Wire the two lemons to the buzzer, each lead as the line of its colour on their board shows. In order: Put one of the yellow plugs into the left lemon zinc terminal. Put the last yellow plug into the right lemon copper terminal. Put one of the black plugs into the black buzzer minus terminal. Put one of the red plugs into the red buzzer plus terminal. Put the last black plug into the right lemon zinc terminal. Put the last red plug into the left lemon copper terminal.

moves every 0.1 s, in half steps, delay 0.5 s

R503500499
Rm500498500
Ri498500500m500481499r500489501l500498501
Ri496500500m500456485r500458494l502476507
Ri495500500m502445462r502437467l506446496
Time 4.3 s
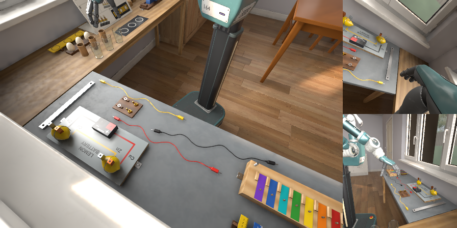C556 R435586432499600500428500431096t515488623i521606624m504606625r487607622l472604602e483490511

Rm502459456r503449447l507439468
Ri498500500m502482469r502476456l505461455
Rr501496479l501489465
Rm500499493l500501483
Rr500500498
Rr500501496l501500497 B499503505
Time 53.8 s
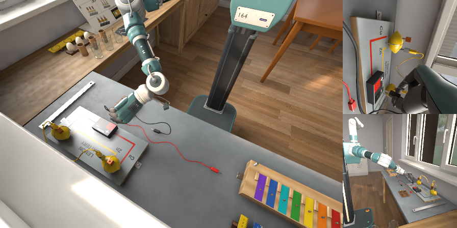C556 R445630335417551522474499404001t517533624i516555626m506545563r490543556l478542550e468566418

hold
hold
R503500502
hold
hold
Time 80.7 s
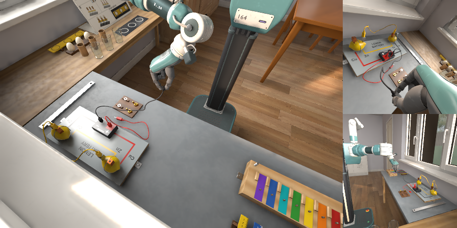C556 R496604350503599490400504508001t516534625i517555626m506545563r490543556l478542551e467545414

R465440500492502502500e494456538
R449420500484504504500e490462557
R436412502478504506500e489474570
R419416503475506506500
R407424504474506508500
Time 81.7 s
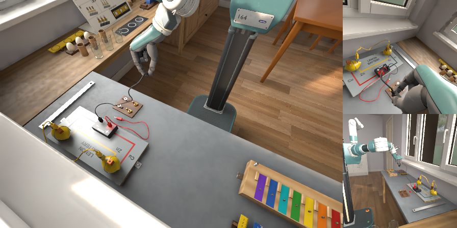C556 R481584350500597476401502511001t516534625i517555626m506545563r490543556l478542551e464536429

R379498508472508509500
R380508506472508509500
R380520504472508509500
R382534503472508509500
R386546500472508509500e503512511
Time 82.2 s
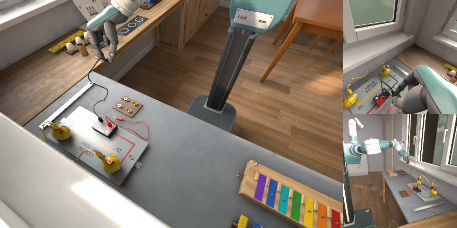C556 R452573350493589456401500517001t516534625i517555626m506545563r490543556l478542551e463540448

R393558497473508507500
R397566493473508507500
R407578485473508507500
R418582473473508507500
R441588458474508508500
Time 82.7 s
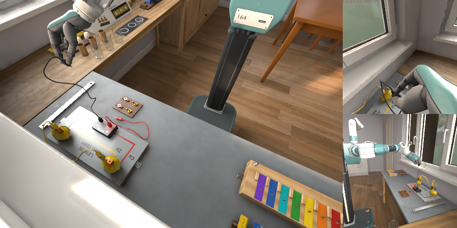C556 R420576350484576437403498523001t516534625i517555626m506545563r490543556l478542551e464546457

R461590447474506508500
R479592441478506506500e504572419
R487590444481506505500e514588425
R492580454e520588435
R497568466492502502500e521576445
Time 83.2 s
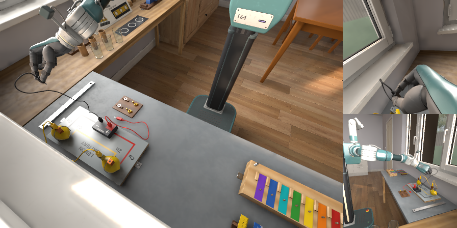C556 R394592347476559423404499529001t516534625i517555626m506545563r490543556l478542551e463550452

R500548477e518554457
R504534486e514538469
R501514494e510520483
hold
hold
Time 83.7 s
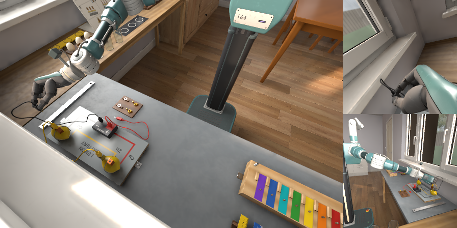C556 R386613334470545416406499533001t516534625i517555626m506545563r490543556l478542551e464567434

hold
R504498500
hold
R504496500
hold
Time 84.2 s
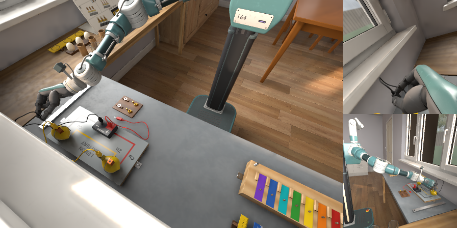C556 R386621331469543415406500534001t516534625i517555626m506545563r490543556l478542551e467575429

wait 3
R506500501
R506504501
R507508500e506516494
R506508501e508520495
R506510501e508520495
R503508502e507518492
R504506500e507516492
R504506500e507514492
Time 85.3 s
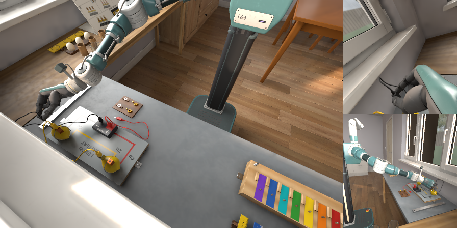C556 R386621331469543415406500534001t516534625i517555626m506545563r490543556l478542551e467575429

R504504500e507514492
R502506501e507514492
hold
hold
hold
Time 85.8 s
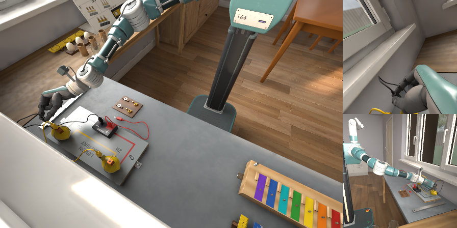C556 R387624331469543415406500534001t516534625i517555626m506545563r490543556l478542551e469579429

R504502500t504526489i504474487
R505506499t505530486i505470484
R506510497t505531486
R508514498i506469483e510518492
R508516498e511522493
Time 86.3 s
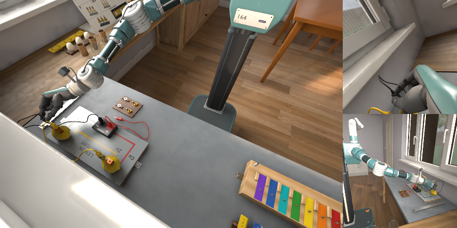C556 R387625331469543415406500534001t517534625i517555626m506545563r490543556l478542551e469581429

R509516496e512522491
R510518494e511518490
R510522494e511518490
R510524494e512520488
R513528494e513520489
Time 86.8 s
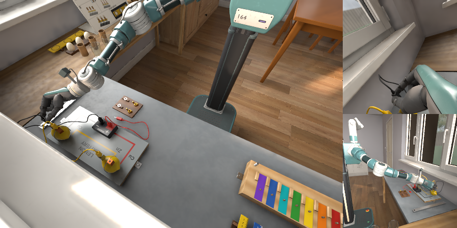C556 R387626331469543415406500534000t517535624i516555626m506545562r490543556l478542551e470583428

R514530492t502530486e512520488
Rt500531486e508514491
hold
hold
R508506498t499523491i504475489
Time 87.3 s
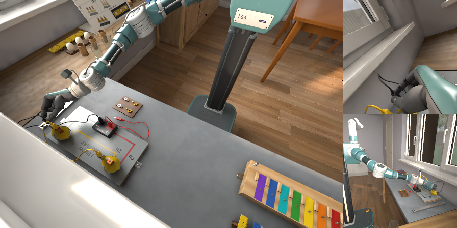C556 R387627331468542415406499535000t519535624i517555626m506545562r490543556l478542551e472587427

R503496502500500500500t499508498i501491497e504510505
R503494502t500499500i500500499e508514502
R506496501t501499500i500501500e509514501
R510494511t501498500i500501500e504512514
R515492525t501498500i500501500e504514533
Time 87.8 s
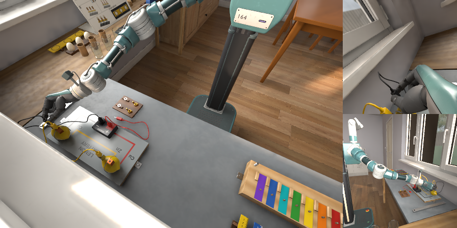C556 R387628331468542415406499535000t520536624i517556626m506545562r490543556l478542551e473588427

R522488550502500501500t500495500i500505499m500500502r500499502l500499501e500512563
R527482565503496502500t498491500i499510498r500497503e498502582
R529472566515488506500t497494500i499508499m500499505r500498506l500499504e490482589
R530462555527478513500t497496500m500498508r500499504l501499503
R542464543537470520500t497499500m500498506r500500503l501499506
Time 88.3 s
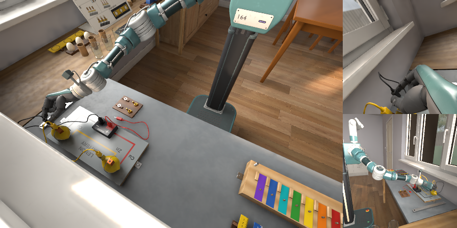C556 R388628332468542415406499535004t519534624i516560627m506545562r490543556l478542551e474590429

R553472536543466521500m500500503r500501504
R561480531545464522500m500500502r500500504l500499504
R562484529545464522500m500500502l500500502
R565488527545464522500m500500502r500500502
R567488523545464522500m500500502
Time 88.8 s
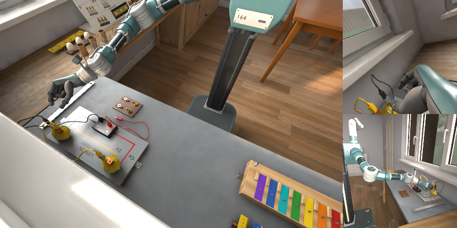C556 R394622347473551418404489525015t517526624i515568625m506543569r490540561l478540554e472588448

R568492519545464522500
R569498517543464521500
R570504511543464521500
R571510505545464522500
R569518494545464522500
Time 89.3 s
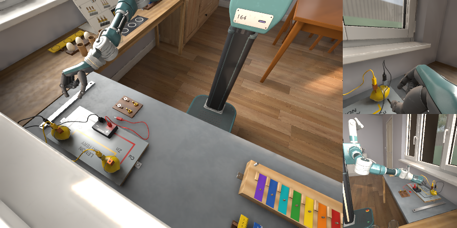C556 R409618354483575437406468487015t515525624i515568625m506543573r490540566l478539559e468570463

R567526488545464522500
R563534479545464522500
R558538476545464522500
R554542471544464524500
R551546472544464524500
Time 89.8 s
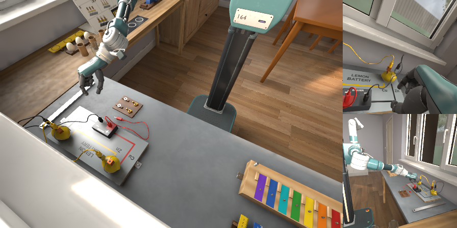C556 R427621358481592467425465444015t515525624i515568625m506543574r490540566l478539559e467562467

R547550472545464522500e497532442
R541554473543466521500e499530439
R528560477534472518500
R518562481524480514500
R507550488512490507500
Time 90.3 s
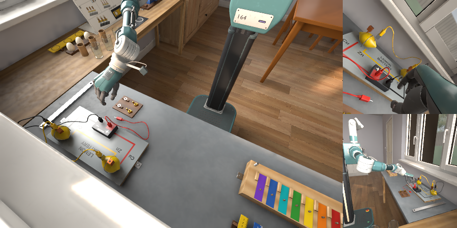C556 R439630354470595493450478416015t515525624i515568625m506543574r490540566l478539559e467568460

R504534493505496503500
R501516498
hold
hold
hold
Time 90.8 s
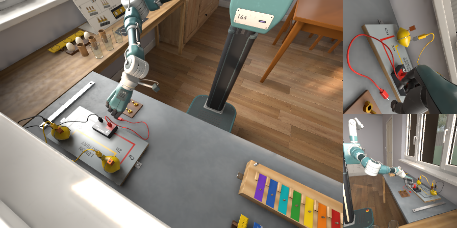C556 R446644348455588512473500404015t515525624i515568625m506543574r490540566l478539559e467576446

hold
hold
R499498502
hold
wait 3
R502502501
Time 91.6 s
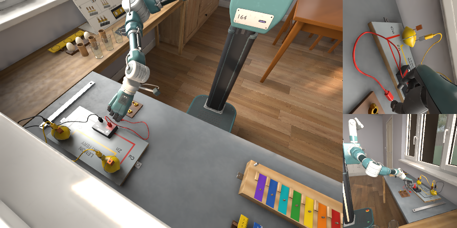C556 R446647348455588513473500404015t515525624i515568625m506543574r490540566l478539559e468579444

R500506500498498499500
R500510500
R500510500
R500510500499498502500
R500510500
R500510500500498500500
R502510501498498499500
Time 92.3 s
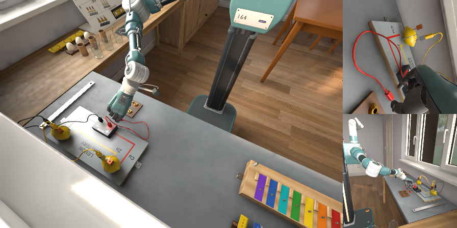C556 R445648348455589512474500403015t515525624i515568625m506543574r490540566l478539559e468579444

R502510501
R503510502t500503500i500499500
R503510499t500505500i500496500
R503510499t500505500
R503506499t500505500i500496500
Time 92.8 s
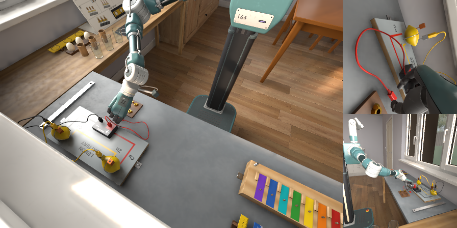C556 R445651347455588511475500403015t515525624i515568625m506543574r490540566l478539559e468580444

R502502501t500504500i500496500
Rt501505500i500496500
Rt501505500i500495500
Rt501506500i501495500
Rt501506500i501495500
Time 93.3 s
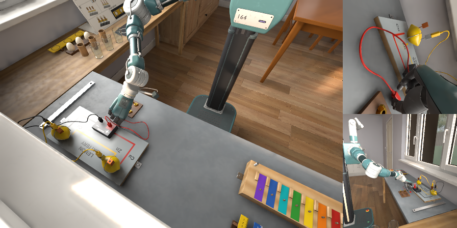C556 R445654347455589510476499403009t514530625i516565625m506543574r490540566l478539559e469581444

Rt501506500i501494500
Rt500503499i500496499
Rt501509497i501491497m500500499r500500498l500500499
Rt502514494i502486494m500500497r500500497l501500497
Rt502515494i503485494
